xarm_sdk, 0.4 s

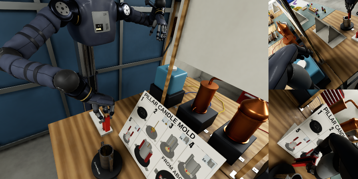R 537 -335 1086, 25 -4 -97, 27 96 3, 7, tips 15 32 124, 15 63 126, 7 45 63, -10 43 56, -22 42 51. L 360 241 1295, -13 -22 -97, -87 50 0, 96, tips 15 12 123, 21 -106 124, 4 -106 125, -13 -107 122, -28 -104 102. Base. Camera 860 -591 1511, -50 66 -56, 77 64 7
right.set_servo_cartesian([536.7, -335.3, 1085.6, 178.3, 14.4, 163.9])
right.set_gripper_position(64)
right.move_thumb(14.7, 31.8, 124.0)
right.move_index(15.1, 63.2, 125.7)
right.move_middle(6.8, 44.7, 62.5)
right.move_ring(-10.1, 43.4, 55.7)
right.move_little(-22.0, 42.0, 51.0)
left.set_servo_cartesian([360.3, 240.8, 1295.3, -179.9, -15.0, -119.8])
left.set_gripper_position(850)
left.move_thumb(15.1, 12.0, 123.1)
left.move_index(21.1, -105.7, 124.2)
left.move_middle(4.0, -106.2, 125.3)
left.move_ring(-12.5, -106.9, 121.5)
left.move_little(-28.1, -104.4, 102.2)
base.move(0.0, 0.0, 0.0)

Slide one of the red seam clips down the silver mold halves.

right.set_servo_cartesian([617.4, -386.0, 1081.2, 178.3, 14.7, 163.7])
right.set_gripper_position(0)
right.move_thumb(15.2, 40.0, 121.7)
right.move_index(16.2, 55.1, 123.2)
right.move_middle(6.8, 44.8, 62.5)
right.move_ring(-10.2, 43.6, 55.4)
right.move_little(-21.6, 42.1, 51.1)
left.set_servo_cartesian([360.2, 240.8, 1295.2, -180.0, -15.0, -119.8])
